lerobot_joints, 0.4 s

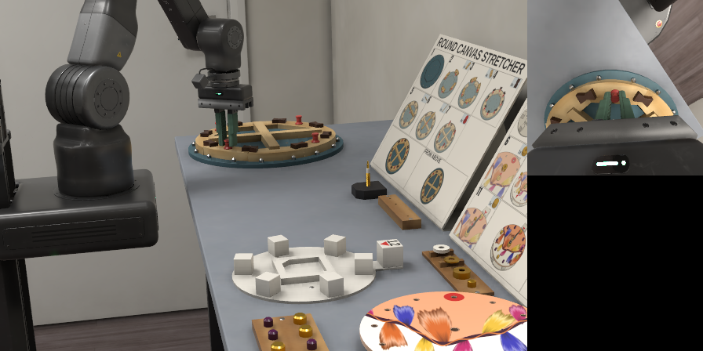R joints -44 29 117 0 34 -10, 338 180 48, 0 0 -100, -81 59 0, 14. Torso joints 487. Base. Camera 161 -1666 488, 13 95 -27, 99 -15 -5
{"j1.pos": -44.2, "j2.pos": 28.7, "j3.pos": 117.2, "j4.pos": 0.2, "j5.pos": 33.8, "j6.pos": -10.2, "grip.pos": 13, "t1.pos": 487.2, "forward.pos": 0.0, "left.pos": 0.0, "turn_left.pos": 0.0}

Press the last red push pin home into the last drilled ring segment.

{"j1.pos": -44.1, "j2.pos": 27.8, "j3.pos": 117.0, "j4.pos": 0.2, "j5.pos": 35.1, "j6.pos": -10.3, "grip.pos": 27, "t1.pos": 487.3, "forward.pos": -0.1, "left.pos": -0.1, "turn_left.pos": 0.0}
